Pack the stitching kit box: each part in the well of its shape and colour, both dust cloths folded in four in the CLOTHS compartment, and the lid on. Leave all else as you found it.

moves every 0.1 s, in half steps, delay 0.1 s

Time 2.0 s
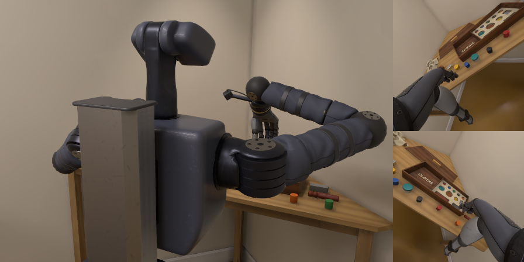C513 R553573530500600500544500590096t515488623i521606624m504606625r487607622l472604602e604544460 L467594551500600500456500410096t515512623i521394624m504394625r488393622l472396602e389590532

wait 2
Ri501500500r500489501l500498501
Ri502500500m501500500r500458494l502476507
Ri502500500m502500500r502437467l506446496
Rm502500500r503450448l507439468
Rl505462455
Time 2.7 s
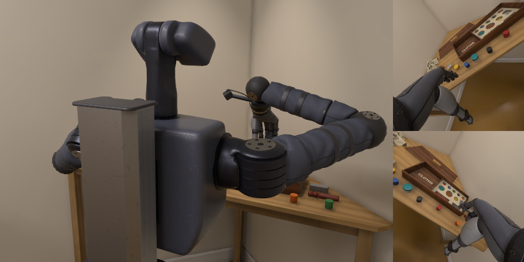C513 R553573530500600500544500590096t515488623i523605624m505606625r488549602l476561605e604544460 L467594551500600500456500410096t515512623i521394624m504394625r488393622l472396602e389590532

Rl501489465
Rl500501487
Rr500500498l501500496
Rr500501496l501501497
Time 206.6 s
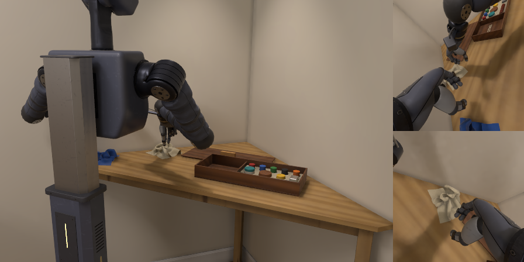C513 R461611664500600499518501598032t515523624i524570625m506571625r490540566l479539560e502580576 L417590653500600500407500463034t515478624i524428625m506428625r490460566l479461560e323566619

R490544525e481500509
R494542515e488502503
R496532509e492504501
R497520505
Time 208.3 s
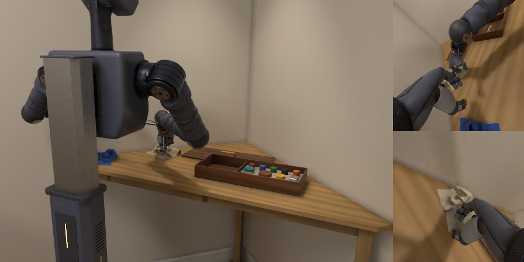C513 R458624670500600500500500600028t515525624i524569625m506568625r490540566l479539560e502580577 L417590653500600500407500463034t515478624i524428625m506428625r490460566l479461560e323566619

R498508499499480502500t500503500i500498500m500498499r500501500l500500499
R498508499499482502500t500501500i500499499m500500499l501500500
R498510499500490500500i500499500
R500512500
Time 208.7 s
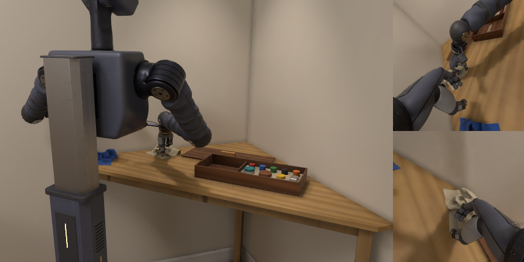C513 R458626669500600500488500599027t515526624i524568625m506568625r490541566l479539560e503579577 L417590653500600500407500463034t515478624i524428625m506428625r490460566l479461560e323566619

R500512500r500499500
R498508499
R498506499
R501504498
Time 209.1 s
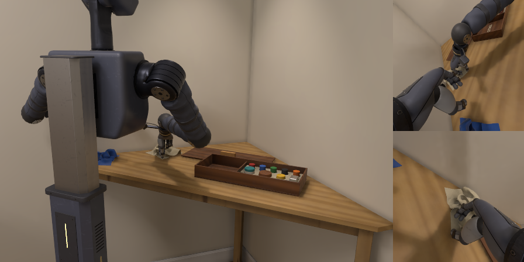C513 R457628669500600500488500599028t515526624i524569626m506569625r490540566l479539560e503580576 L417590653500600500407500463034t515478624i524428625m506428625r490460566l479461560e323566619

hold
hold
R500500500
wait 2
R500502500
R500504500
hold
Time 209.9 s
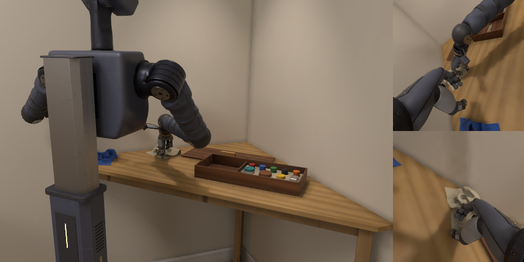C513 R458629669500600500488500599028t515526624i524569626m506569625r490540566l479539560e503580576 L417590653500600500407500463034t515478624i524428625m506428625r490460566l479461560e323566619

R500502500
R500502500
R500504500t500501501i500498500m500498501
R500506500t500505499i500496499m500498500l500500499
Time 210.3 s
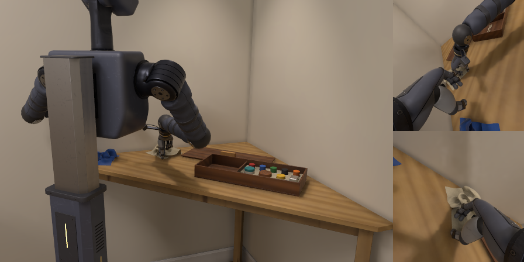C513 R458629669500600500488500599028t515526624i524569626m506569625r490540566l479539560e502580576 L417590653500600500407500463034t515478624i524428625m506428625r490460566l479461560e323566619

Rt500501500i500498500l499500500
hold
R501506498t500501501i500498501m500498501
Rt501510498i499496499m500496499r500501499l501500499
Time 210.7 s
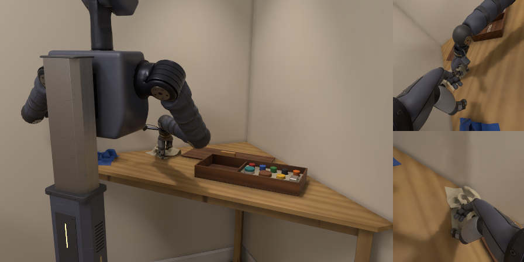C513 R457629670500600501488499599023t515528624i524565626m506566625r490540566l478539560e502580576 L417590653500600500407500463034t515478624i524428625m506428625r490460566l479461560e323566619

Rt502522493i499490497m500491497r500500497l501501497
Rt502523492i499488496m500489496
R501506498t501514495i499492498m500493498r500500497l501500497
Rt500504499r500500497l501500498
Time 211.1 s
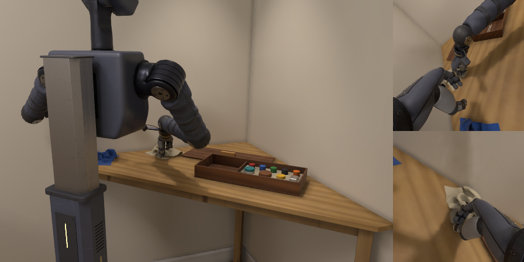C513 R458630670500600500488500599000t517547619i523556623m506556622r490540563l479540557e502580576 L417590653500600500407500463034t515478624i524428625m506428625r490460566l479461560e323566619

Rt500500501i500497500m500500501r500500497l500500498
R501506498t500497502i500498500m500501501r500500497l500500498
Rt499495503i500499501m500501502r500500497l500500498
Rt499494503i500500501l500501498
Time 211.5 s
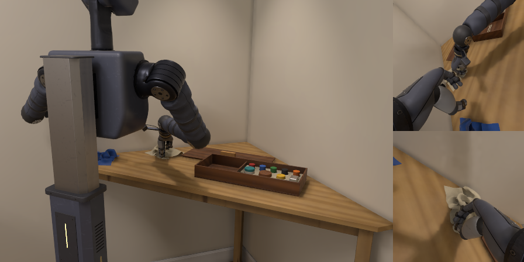C513 R457630670500600501488499599000t516545621i523556624m506556623r491540559l479540554e502580576 L417590653500600500407500463034t515478624i524428625m506428625r490460566l479461560e323566619

Rm500501501r500501499
Rt500496501i501502501m500502501r499501501l500500501
Rt500495501r500500502
R501506498t500494502i501503501m500502502r500500505l500499505
Rt500497502i501501501m500500502r500500507l500499506
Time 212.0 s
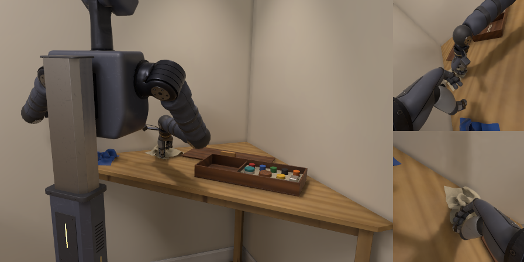C513 R458630670500600501488499599001t515540623i523555624m506557624r490540559l479540554e502580576 L417590653500600500407500463034t515478624i524428625m506428625r490460566l479461560e323566619

Rt500505499i500499500m500499500r500500504l500500504
R501506498t502515494i499493497m500494497r500501499l501500499
Rt502518493i498491497m500493497r500500497
R501502498t502515493i498492497m499493497r500500497l501501497
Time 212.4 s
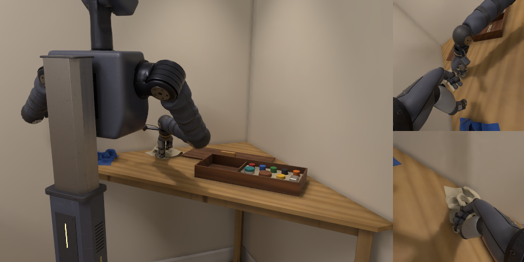C513 R457630670500600500488500599000t516544622i523554624m506554623r490540564l479539558e502580576 L417590653500600500407500463034t515478624i524428625m506428625r490460566l479461560e323566619

R501502498t504525486i497486494m499488494r500500497l500500498
R501504498t505532480i496482491m499485491l500500498
Ri496482491r500500497l500500498
Rt505530480i495481491m498485491l500501498
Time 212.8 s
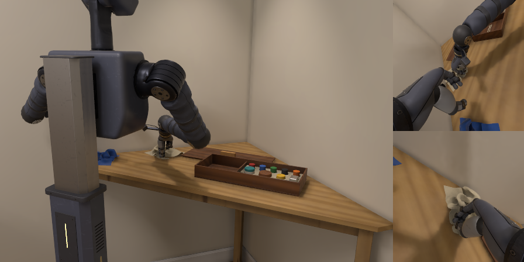C513 R458630669500600500488500599000t516549620i524553624m507551622r490541561l479540555e502580576 L417590653500600500407500463034t515478624i524428625m506428625r490460566l479461560e323566619

R500504500t505527482r500501497l500501498
R500504500t505521485m500493497l500501498
Rm500495498l500501498
R503506500r499501499
Rl500501499
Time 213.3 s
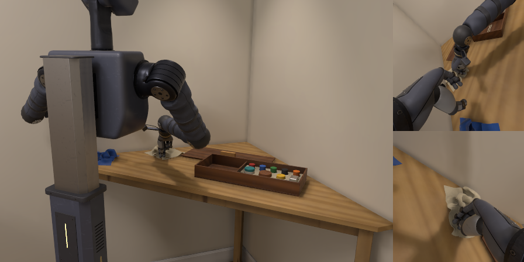C513 R457630670500600500488500599000t515557617i523550623m505542617r490542557l478541551e502580576 L417590653500600500407500463034t515478624i524428625m506428625r490460566l479461560e323566619

Rr499501499
Rr500501499
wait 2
R501502498
R501498498
R503492500
R502484501
R500478497
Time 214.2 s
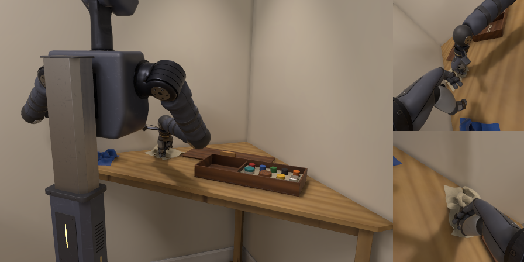C513 R458629669500600500488500599000t515557617i523550623m505542617r490543556l478542551e502580576 L417590653500600500407500463034t515478624i524428625m506428625r490460566l479461560e323566619

R501476491
R504478488
R503480490
R500488493
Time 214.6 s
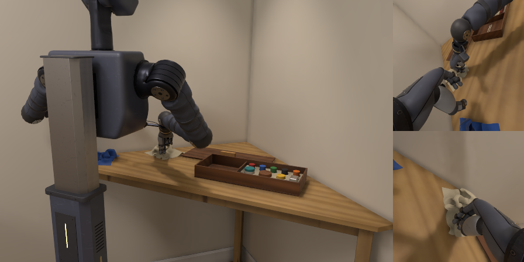C513 R458624668500600500488500599000t515557617i523550623m505542617r490543556l478542551e504580575 L417590653500600500407500463034t515478624i524428625m506428625r490460566l479461560e323566619

hold
hold
R500496497t505520486
R499492494t502508494i498491497m500502501r500499502l500499501
